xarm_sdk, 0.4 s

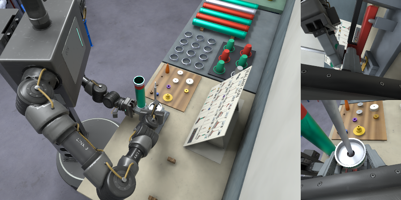R 447 -39 110, 14 81 -58, 99 -16 1, 65. L 401 -55 79, 90 -43 0, 0 0 -100, 0. Base. Camera 472 -694 1109, -4 58 -82, 100 4 -2
right.set_servo_cartesian([447.0, -39.1, 109.9, 178.7, -54.9, 81.7])
right.set_gripper_position(504)
left.set_servo_cartesian([400.8, -55.0, 79.3, -90.1, 0.0, -115.3])
left.set_gripper_position(0)
base.move(0.0, 0.0, 0.0)

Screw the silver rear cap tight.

right.set_servo_cartesian([443.6, -39.3, 112.0, 179.4, -55.4, 43.3])
right.set_gripper_position(462)
left.set_servo_cartesian([400.7, -55.1, 79.3, -90.1, 0.0, -115.3])
